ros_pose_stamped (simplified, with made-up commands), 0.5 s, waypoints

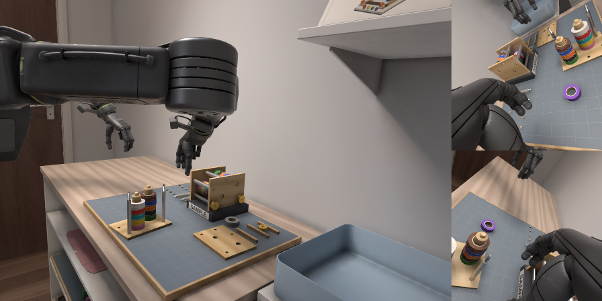R 475 -125 191, -7 5 -100, 35 94 2, 53, tips 13 6 105, 20 72 105, 5 72 105, -8 34 55, -18 33 50. L 440 217 190, 0 0 -100, -53 85 0, 53, tips 12 -6 104, 20 -72 105, 6 -72 105, -8 -34 56, -18 -33 50. Base. Camera 19 -768 401, 67 71 -20, 73 -68 6
right_pose: {position: {x: 0.4752, y: -0.1253, z: 0.1915}, orientation: {x: -0.177, y: -0.983, z: -0.020, w: 0.040}}
right_gripper: {position: 0.0528}
right_thumb: {thumb_x: 0.0125, thumb_y: 0.0063, thumb_z: 0.1047}
right_index: {index_x: 0.0202, index_y: 0.0717, index_z: 0.1052}
right_middle: {middle_x: 0.0048, middle_y: 0.0718, middle_z: 0.1052}
right_ring: {ring_x: -0.0081, ring_y: 0.0338, ring_z: 0.0555}
right_little: {little_x: -0.0179, little_y: 0.0329, little_z: 0.0499}
left_pose: {position: {x: 0.4398, y: 0.2167, z: 0.1899}, orientation: {x: -0.273, y: 0.962, z: -0.001, w: 0.001}}
left_gripper: {position: 0.0528}
left_thumb: {thumb_x: 0.0125, thumb_y: -0.0064, thumb_z: 0.1043}
left_index: {index_x: 0.0203, index_y: -0.0719, index_z: 0.1051}
left_middle: {middle_x: 0.0057, middle_y: -0.0717, middle_z: 0.1052}
left_ring: {ring_x: -0.0082, ring_y: -0.0340, ring_z: 0.0556}
left_little: {little_x: -0.0177, little_y: -0.0326, little_z: 0.0498}
base: {forward: 0.0000, left: 0.0000, turn_left: 0.000}

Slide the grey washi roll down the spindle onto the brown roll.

right_pose: {position: {x: 0.5692, y: -0.1765, z: 0.1709}, orientation: {x: -0.377, y: -0.923, z: -0.036, w: 0.068}}
right_thumb: {thumb_x: 0.0126, thumb_y: 0.0060, thumb_z: 0.1047}
right_index: {index_x: 0.0201, index_y: 0.0719, index_z: 0.1052}
right_middle: {middle_x: 0.0048, middle_y: 0.0720, middle_z: 0.1052}
right_ring: {ring_x: -0.0081, ring_y: 0.0338, ring_z: 0.0556}
right_little: {little_x: -0.0177, little_y: 0.0329, little_z: 0.0494}
left_pose: {position: {x: 0.4398, y: 0.2168, z: 0.1900}, orientation: {x: -0.273, y: 0.962, z: -0.001, w: 0.001}}
left_gripper: {position: 0.0525}
left_thumb: {thumb_x: 0.0125, thumb_y: -0.0062, thumb_z: 0.1043}
left_index: {index_x: 0.0202, index_y: -0.0715, index_z: 0.1051}
left_middle: {middle_x: 0.0057, middle_y: -0.0718, middle_z: 0.1052}
left_ring: {ring_x: -0.0082, ring_y: -0.0340, ring_z: 0.0557}
left_little: {little_x: -0.0180, little_y: -0.0330, little_z: 0.0494}
